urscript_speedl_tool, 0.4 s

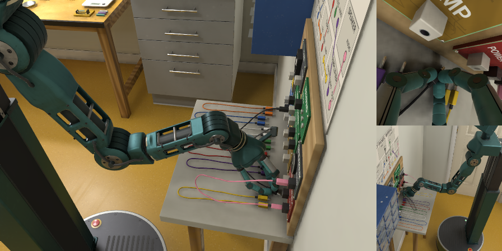R 178 727 503, 54 69 -48, -32 -36 -88, 6, tips 0 -13 152, 6 4 149, -12 7 152. Camera 746, -4 69 72, 100 6 0

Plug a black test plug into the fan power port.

speedl(in_tool([0.021, 0.015, -0.041, 0.00, 0.00, 0.00]), a=5)
rq_move(255)
set_thumb([0.000, 0.022, -0.012])
set_index([-0.027, -0.015, -0.019])
set_middle([0.028, -0.016, -0.020])
